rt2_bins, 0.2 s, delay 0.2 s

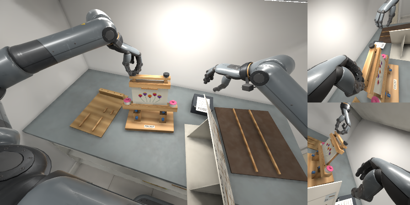R 624 -95 298, 15 21 -97, 58 77 26, 34, tips 17 22 123, 26 72 125, 6 73 125, -15 72 121. L 571 257 329, -18 -3 -98, -86 49 14, 17, tips 17 -31 123, 25 -64 124, 6 -65 124, -13 -40 60. Base. Head 17 49. Camera 124 23 686, 63 19 -75, 29 -96 0

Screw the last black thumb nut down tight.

0 128 128 128 128 128 128 164 128 128 128 128 128 128 128 128 128 128 128 128 127 128 128 117 124 68 247 128 128 128 128 128 128 128 128 128 128 128 128 128 128 128 128 128
